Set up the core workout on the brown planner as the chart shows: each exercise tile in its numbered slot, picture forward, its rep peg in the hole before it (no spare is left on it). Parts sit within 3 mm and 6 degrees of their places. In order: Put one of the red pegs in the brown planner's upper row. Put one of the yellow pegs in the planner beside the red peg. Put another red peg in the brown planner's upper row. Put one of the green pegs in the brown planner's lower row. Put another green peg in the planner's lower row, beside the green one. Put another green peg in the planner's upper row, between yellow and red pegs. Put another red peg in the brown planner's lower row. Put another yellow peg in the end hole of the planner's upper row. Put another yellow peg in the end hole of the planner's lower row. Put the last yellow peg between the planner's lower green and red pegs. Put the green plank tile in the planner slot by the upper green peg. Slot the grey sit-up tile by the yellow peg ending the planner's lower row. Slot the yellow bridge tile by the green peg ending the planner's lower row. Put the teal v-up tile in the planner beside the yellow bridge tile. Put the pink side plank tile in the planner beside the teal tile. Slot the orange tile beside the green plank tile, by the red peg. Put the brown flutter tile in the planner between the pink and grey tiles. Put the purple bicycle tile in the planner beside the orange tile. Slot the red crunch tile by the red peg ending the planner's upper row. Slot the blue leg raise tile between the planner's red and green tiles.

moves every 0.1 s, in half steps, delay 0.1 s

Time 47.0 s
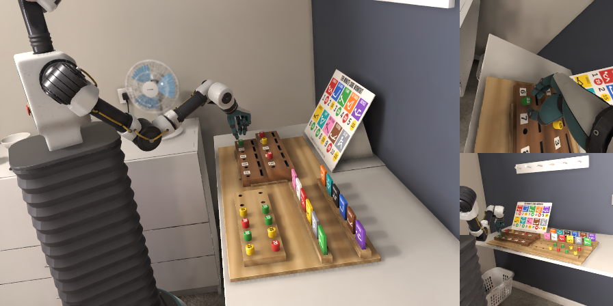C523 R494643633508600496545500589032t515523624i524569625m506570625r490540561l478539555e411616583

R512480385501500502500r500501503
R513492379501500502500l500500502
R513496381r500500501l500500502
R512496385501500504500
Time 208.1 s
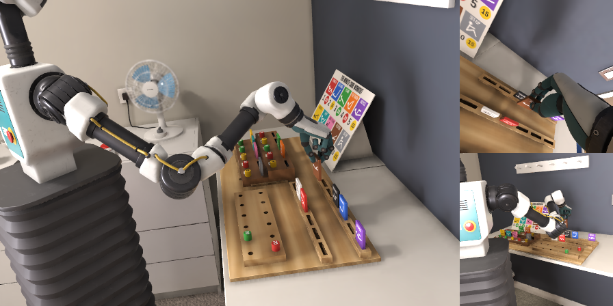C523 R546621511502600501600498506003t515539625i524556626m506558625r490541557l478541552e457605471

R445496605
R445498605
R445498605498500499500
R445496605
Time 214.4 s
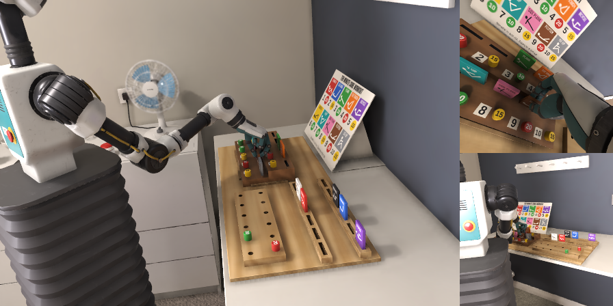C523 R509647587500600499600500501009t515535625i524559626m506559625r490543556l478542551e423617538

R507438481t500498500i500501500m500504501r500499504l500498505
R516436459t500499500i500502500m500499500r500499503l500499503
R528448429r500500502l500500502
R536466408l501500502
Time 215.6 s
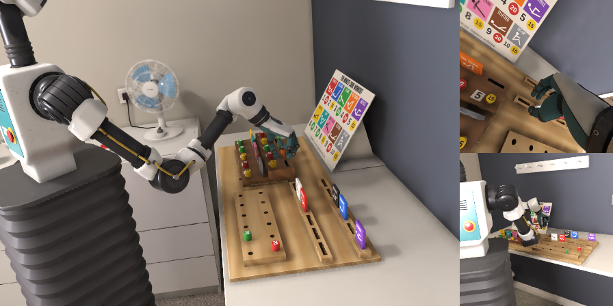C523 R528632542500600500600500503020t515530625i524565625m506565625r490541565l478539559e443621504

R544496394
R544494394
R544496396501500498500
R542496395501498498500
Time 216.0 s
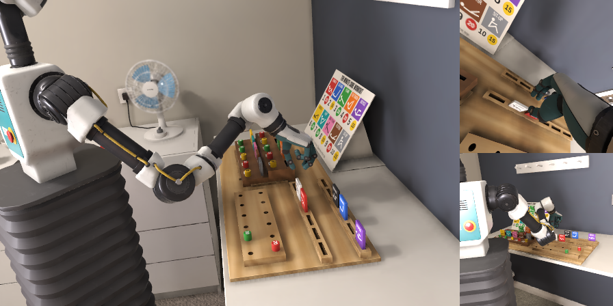C523 R538632520499600500600501504020t515530625i524565625m506565625r490540566l478539559e450615480

R542496395
R544494396
R544496396
R544496394
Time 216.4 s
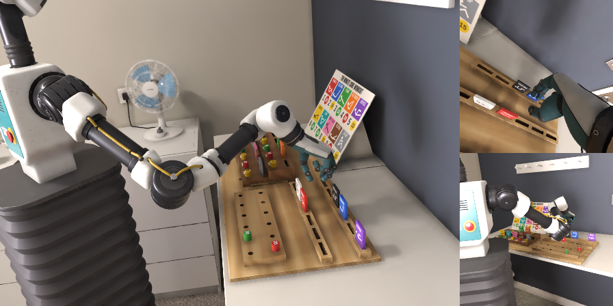C523 R547632499500600500600500505020t515530625i524565625m506565625r490540566l478539559e453604460

R544500396501498498500
R544502396
R543508398
R540512403
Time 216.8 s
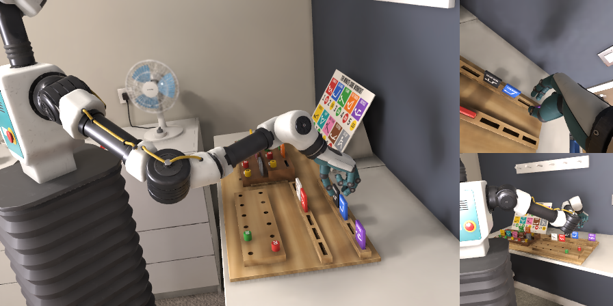C523 R556633477500600500600500506020t515530625i524565625m506565625r490540566l478539559e455593449

R531522426
R520528452498498499500
R506528479
R499520496
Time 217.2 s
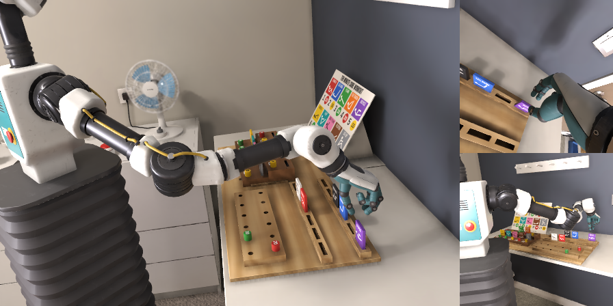C523 R564637461500600500600500506020t515530625i524565625m506565625r490540566l478539559e458591453

R496510501
R495504503
hold
hold
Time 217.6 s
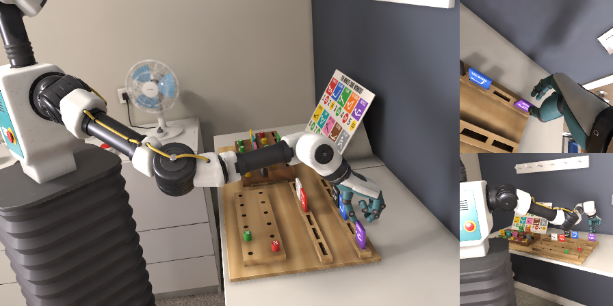C523 R564641460500600500600500507020t515530625i524565625m506565625r490540566l478539559e458592454

hold
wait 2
R493494502
hold
hold
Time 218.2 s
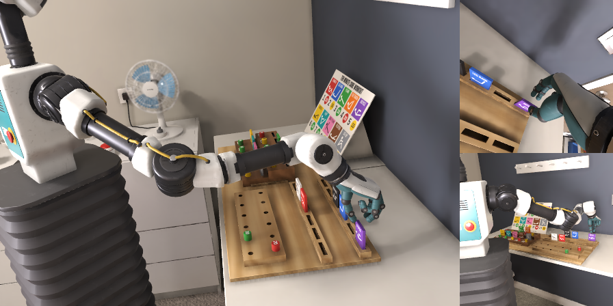C523 R564641460500600500600500506020t515530625i524565625m506565625r490540566l478539559e458593454

hold
R495518503
R495536503t500506500i500496500m500495500
R495540503
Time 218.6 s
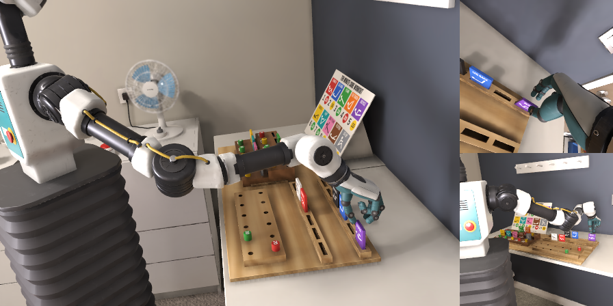C523 R564643460500600500600500507020t515530625i524565625m506565625r490540566l478539559e458593454

R498524501t500506500i500496500m500495500
Rt500505500i500495500m500495500
R496500501t500505500m500495500
Rt500505500i500495500m500495500
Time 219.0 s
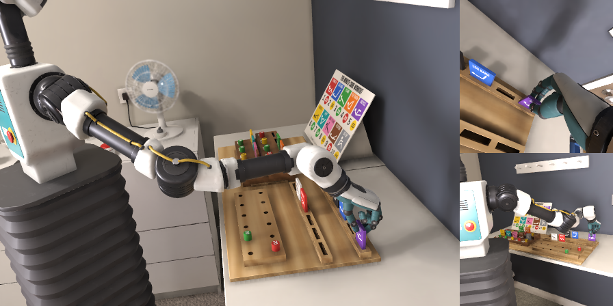C523 R564648460500600500600500506007t515537625i524559625m506558625r490540566l478539559e458596458

Rt500501499m500500499
Rt500506497i499498499m500498498
R496494501t501511496i499497498m500496498r500501498l501501498
R496474501t502514495i499496498m500494498r500500497
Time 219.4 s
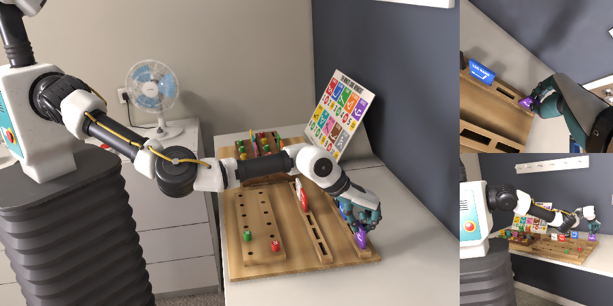C523 R564648460500600500600500506005t515537624i524557625m506557625r490540566l478539559e458596458

R495450503r500500497l501501497
R491422516t501512496m499494497r500500497
R484408535r500500497l500500498
R476416564r500500497l500500498
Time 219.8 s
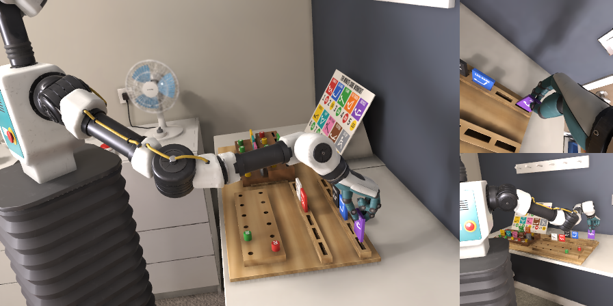C523 R564641461500600500600500506004t515539624i524557625m507557625r490540562l479540556e458593454

R469442589502502501500
R466466607i499494498r500501497l500501498
R466482613
R465492615500500500500
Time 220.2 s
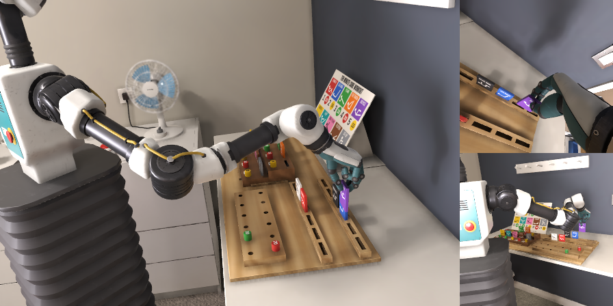C523 R558628480501600500600499505004t515539624i524557625m506557625r490541559l478541553e457593452

R466496613r500501498l500501498
R464496612
R464496612501500498500
R464496612i498495498r499501499
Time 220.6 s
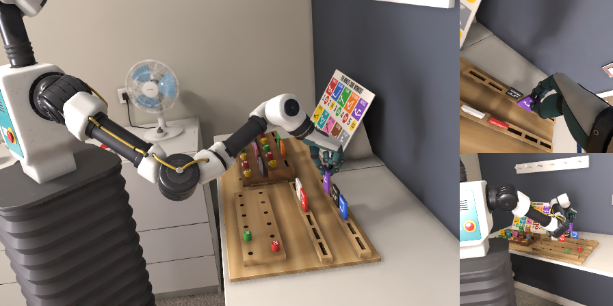C523 R551627503501600500600499505004t515538624i524557625m506557625r490542557l478542551e457604467

R466496613
R466496613
R464498612
R464498612
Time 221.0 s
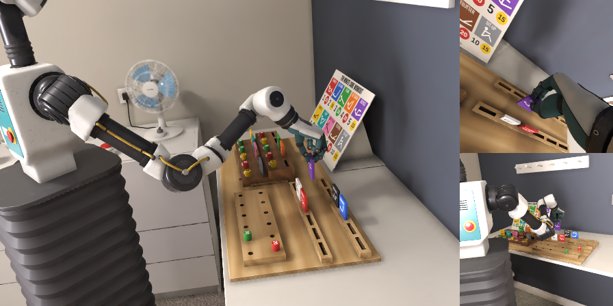C523 R545628526502600500600498505004t515539624i523557625m506557625r490542556l478542551e454612488

R465496611
R465498611499500498500
R464500612
R465504611
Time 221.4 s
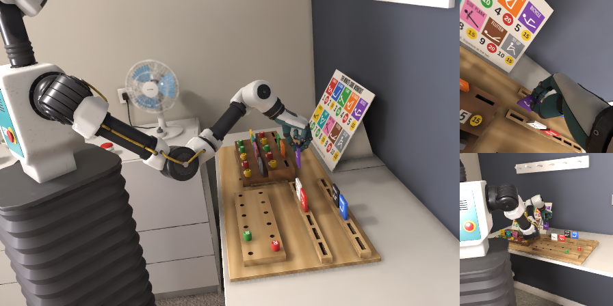C523 R539628549502600500600498505004t515539624i523557625m506557625r490542556l478542551e449613510

R466506605
R472514584
R479520559
R488522528
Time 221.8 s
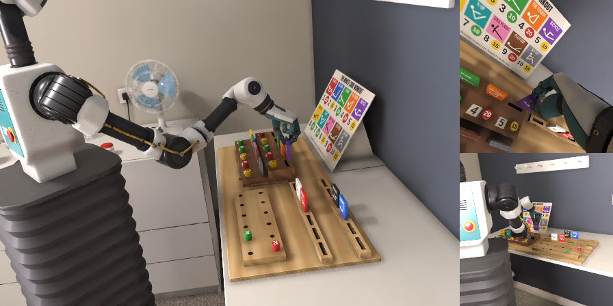C523 R533631568503600499600498505004t515539624i523557625m506557625r490542556l478542551e444611527

R493516509
R498510499
R498504499
hold
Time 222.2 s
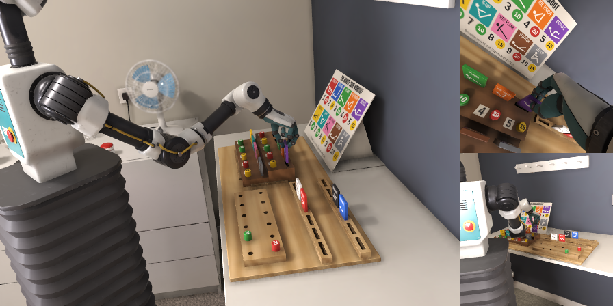C523 R532634570503600500600497505004t515539624i523557625m506557625r490542556l478542551e442611528

hold
Rt501511497r500501500
hold
hold
hold
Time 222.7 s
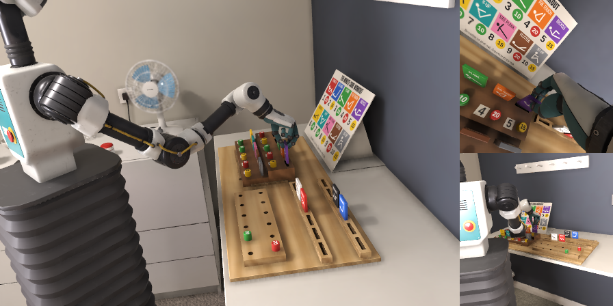C523 R532635570503600500600497505004t515538624i523557625m506557625r490543556l478542551e442611528

hold
R498496499
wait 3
R496498499500496500500
R496500499499490502500
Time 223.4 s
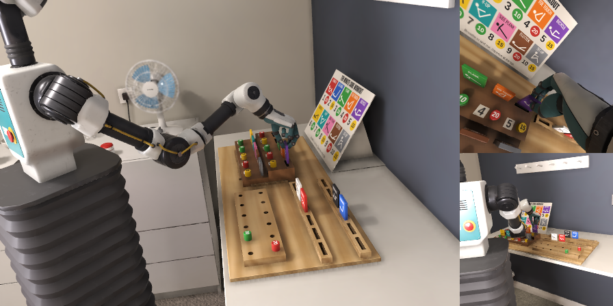C523 R533635570503600500600497505004t515538625i523557625m506557625r490543556l478542551e442611528

R496504499
R496508499
R496514501
R496514501
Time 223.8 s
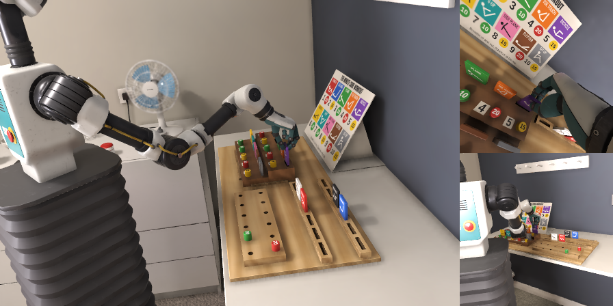C523 R532636570502600500600498510004t515538625i523557625m506557625r490543556l478542551e442612527

R496508501
hold
R498496499
hold
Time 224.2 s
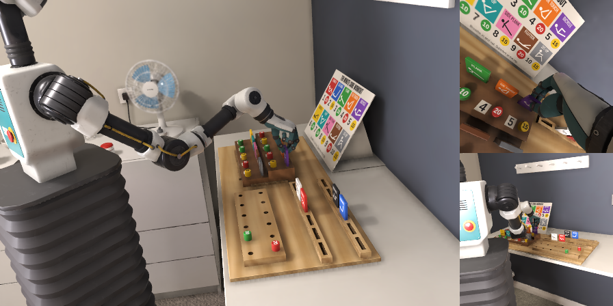C523 R532639570502600500600498510004t515538625i523557625m506557625r490543556l478542551e441612527

hold
R498506499
R498514499t500508497i500496499m500496498
R496514499t500503499i500499499m500498499
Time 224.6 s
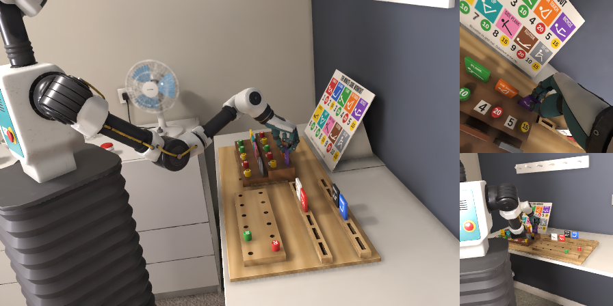C523 R532640570502600500600498510004t515538625i523557625m506557625r490543556l478542551e441613527

R496504501t500499500i500501500m500501500
Rt500497500i499503500m500503500
R498494501t500495500i500505500m500505500
R498474499t500493500i500505500m500505500r500498503l501498502
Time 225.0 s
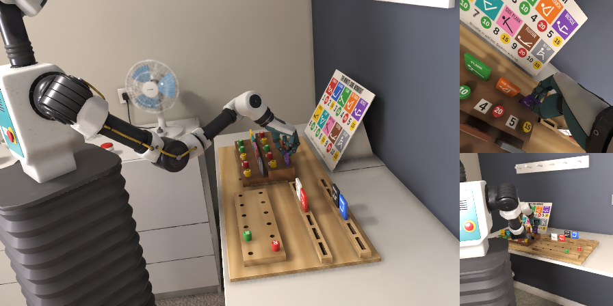C523 R532641570502600500600498510008t515536625i523560625m506559625r490543556l478542551e441613527

R497456495t500495500i500502500m500503500r500497504l500499503
R500454471t500498500r500498507l501498506
R502470440t500498500i500501500m500502500
R505486410r500500504l500500503
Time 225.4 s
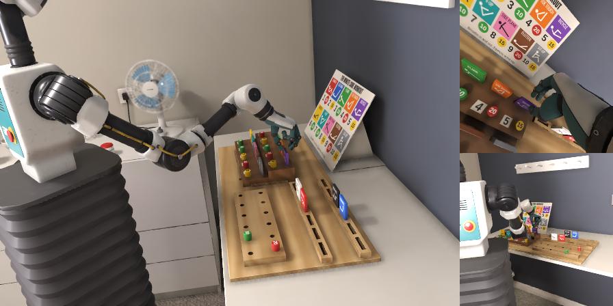C523 R533635567502600500600498510017t515531625i523563625m506563625r490540562l478540556e442613526

R506492390499502502500m500501500r500500502l500500502
R507496379r500500502l500500502
R507496379501504502500r500500502
R506498381
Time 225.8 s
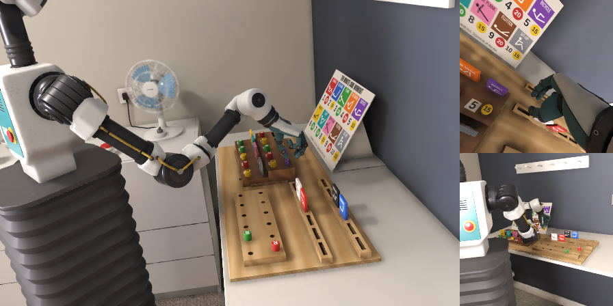C523 R534634544501600500600499508020t514529625i523564625m506564625r490540565l478539559e445618509

R506498381
R507502379500502500500
R506506383
R504514405
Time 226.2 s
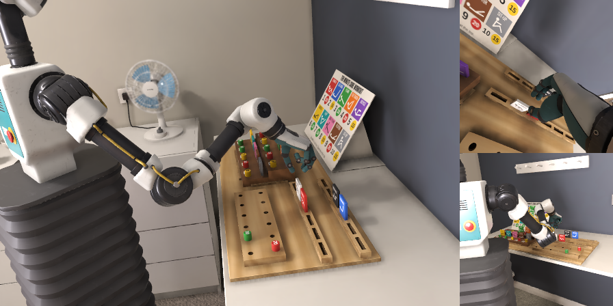C523 R536635520501600500600499507020t514529625i523564625m506564625r490540566l478539559e448617481

R501520436499502502500
R499522466
R499518489
R499512502
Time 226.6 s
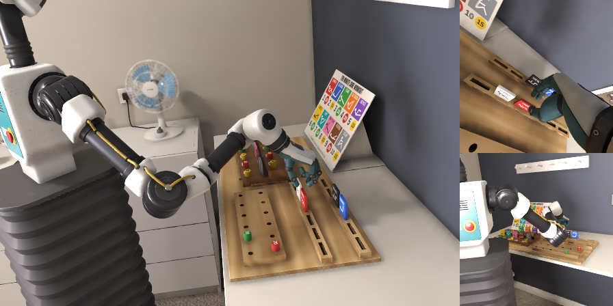C523 R537639508500600500600500506020t514529625i523564625m506564625r490540566l478539559e447612463

hold
R498500501
R498498499
hold
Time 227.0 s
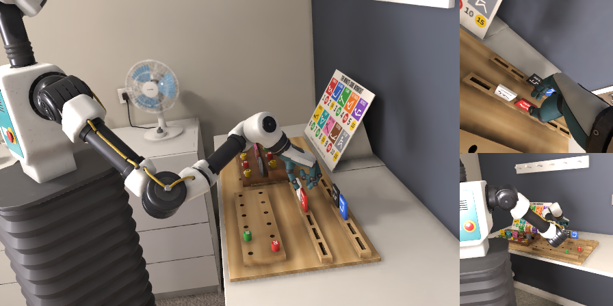C523 R537641508500600500600500506020t514529625i523564625m506564625r490540566l478539559e447613463

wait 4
R497496503
hold
hold
hold
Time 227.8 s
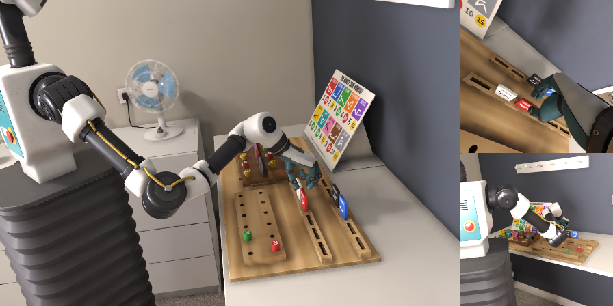C523 R537641508500600500600500506020t514529625i523564625m506564625r490540566l478539559e447613463

R499518502
R499536502501498498500t501506500i500496500m500495500
R499538502
R498524501t500506500i500496500m500495500
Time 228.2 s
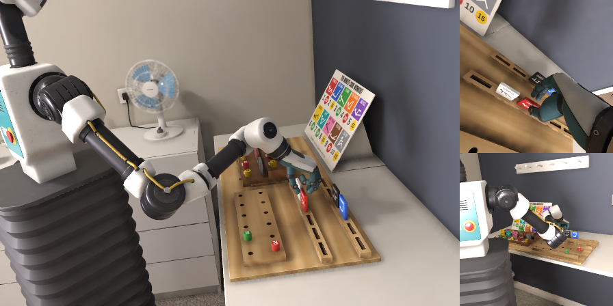C523 R537646508500600500600500506016t515532625i523562625m506562625r490540566l478539559e446615464

R498512501t500505500i500496500m500495500
Rt500505500i500496500m500495500
Rt500505500i500496500m500495500
Rt500500499i500495500m500500499
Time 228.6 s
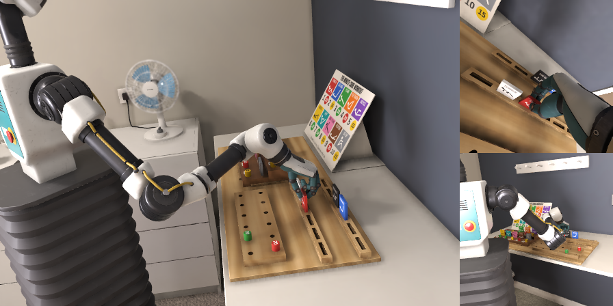C523 R537648509501600500600499507006t515537625i523558625m506557626r490540566l478539559e444616465

Rt500505499i500499500m500498499
R498494499t501510497i500498499m500496498r500500498l501500499
R498476499t501515495i499497498m500494497r500500497l501500497
R498452501i499495498m499493497
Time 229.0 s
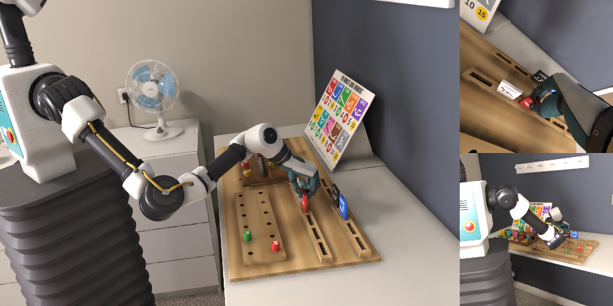C523 R537648508501600500600499507005t515538625i524557626m507557626r490540565l479539559e444616465

R498418501i499494498m499492497r500500497
R498400501r500500497l501500498
R498404501l501500498
R496430501t501513496r500500497l500500498
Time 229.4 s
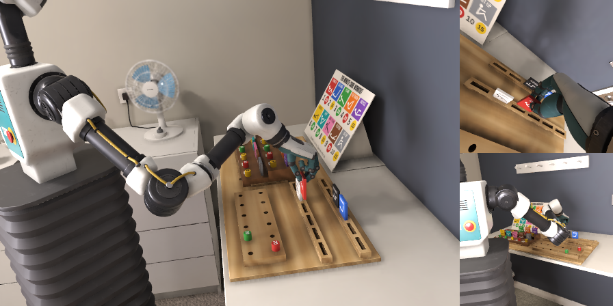C523 R537632508501600500600499506004t515538625i524557625m506556626r490540561l479540556e449611462

R498460501
R498482501r500501497l500500498
hold
hold
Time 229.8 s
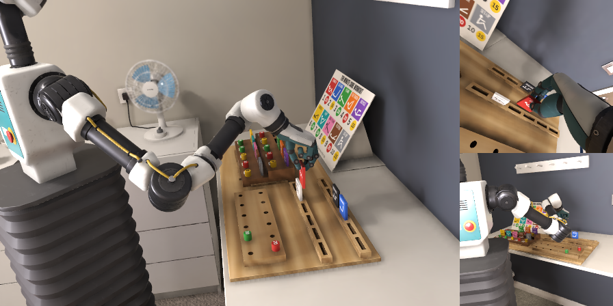C523 R537626508501600500600499507004t515538625i524557625m506556626r490540558l479540553e452607461

Rr500501498l500501499 B503502499
B510509496
B520519492
Rr499501499l500501499 B531528489
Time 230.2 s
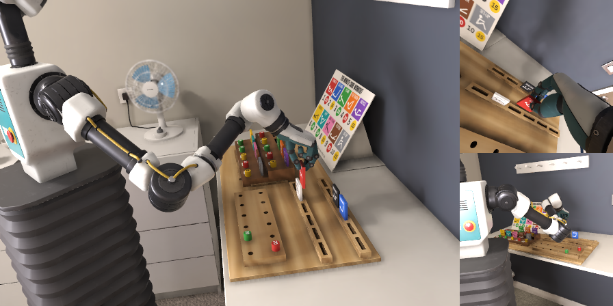C523 R537626509501600501600499506004t515538625i524557625m506556626r490541557l478541552e452607463

B539535487
B545540485
B546542484
B543539484
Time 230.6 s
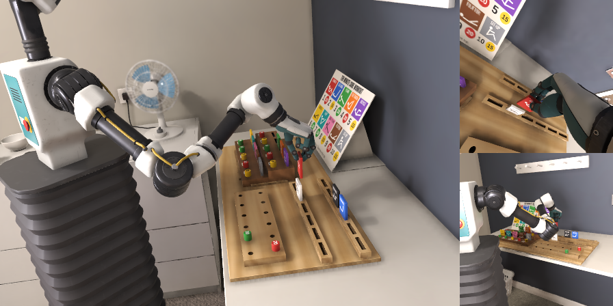C523 R538625526501600500600499502004t515538625i524557625m506556626r489542556l478541551e451608481

B537534486
B529526489
B519517493
B508506497
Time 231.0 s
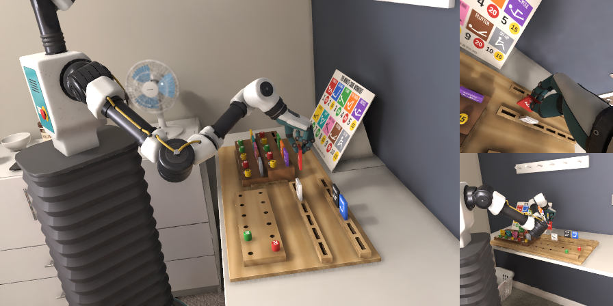C523 R540626539501600500600499498004t515538625i524557625m506556626r489542556l478541551e451606496

hold
hold
hold
hold
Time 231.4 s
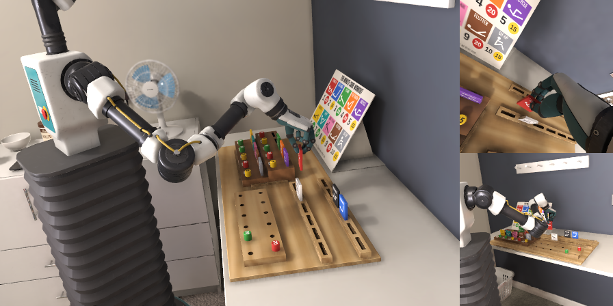C523 R540626537501600500600499498004t515538625i524557625m506556626r489542556l478541551e451606498

hold
hold
hold
hold
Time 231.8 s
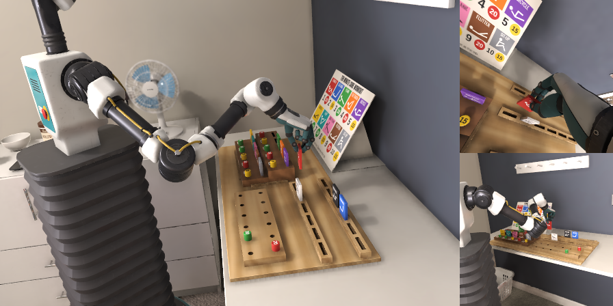C523 R540626539501600500600499498004t515538625i524557625m506556626r489542556l478541551e451607499

hold
R497494503
R495482519
R492472542
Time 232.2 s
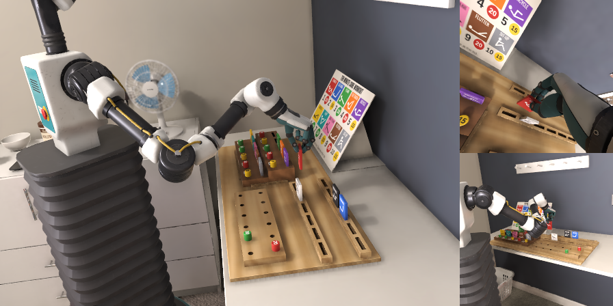C523 R540625539501600500600499498004t515538625i524557625m506556626r489542556l478541551e451607499

R490470574500498500500t502513496i498493498r500501500
R485476604
R483484620498496499500
R482488622
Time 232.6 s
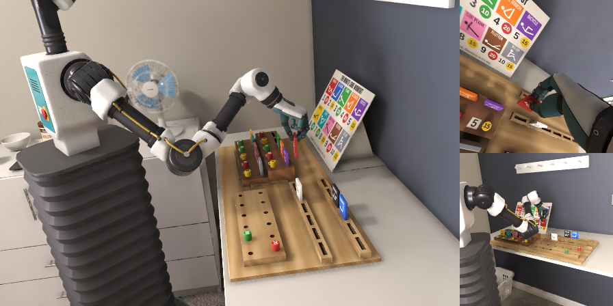C523 R538621555501600501600499499004t515538625i523557626m506556626r490543556l478541551e453613517

R483492620499496498500
R481494619
R481496619
R481494617500498500500
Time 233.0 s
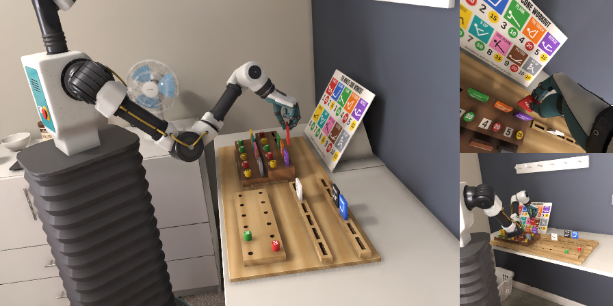C523 R535620579501600500600499501004t515538625i523556626m506556626r490543556l478541551e451616547

R481496619500496500500
R481498619501496498500
R481500617
R481500619501498498500
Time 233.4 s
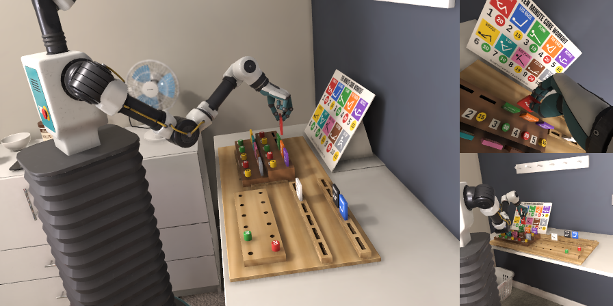C523 R532620603502600500600498503004t515538625i523556626m506556626r490543556l478541551e446611568

R481504619501496498500
R481512617
R483524614501496498500
R482534607
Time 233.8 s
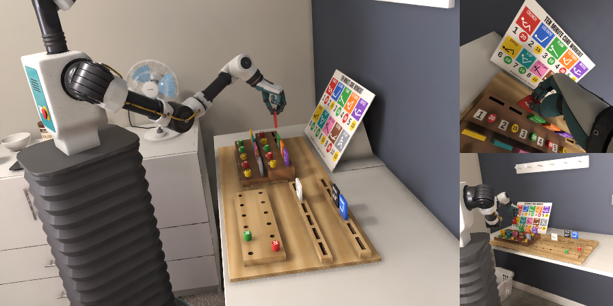C523 R529622628502600499600498505004t515538625i523557626m506555626r490543556l478541551e441603583

R486544579
R491548545
R496540515t500513495m500494497
R497526503
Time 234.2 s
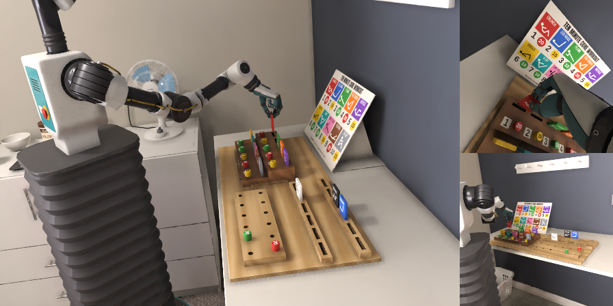C523 R528632642502600499600498506004t515538625i523557626m506555626r490543556l478541551e440596590

R498512499
R496506499
hold
hold
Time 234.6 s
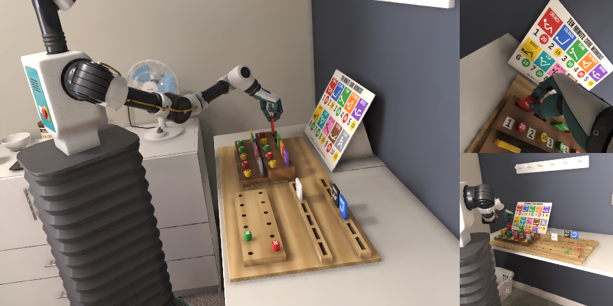C523 R528635642503600500600497506004t515538625i523556626m507556626r490543556l478541551e440597590

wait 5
R496496499
hold
hold
hold
R498496501501496498500
R498498501501492496500
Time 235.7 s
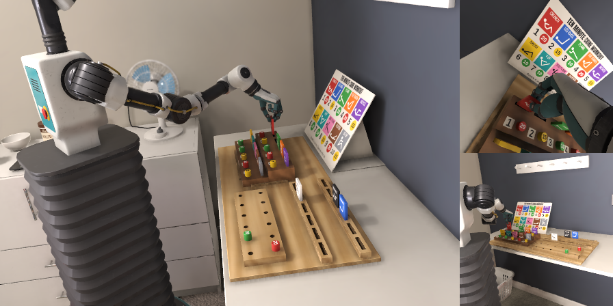C523 R528635642503600500600497506004t515538625i523556626m507556626r490543556l478541551e439597590

R496504501
R496508499
R496512499
R498514499
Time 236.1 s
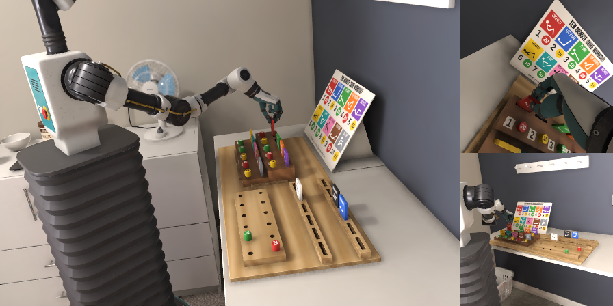C523 R528636642504600500599496510004t515538625i523556626m507556626r490543556l478541551e439599589

R498508501
hold
R496496499
R496496499
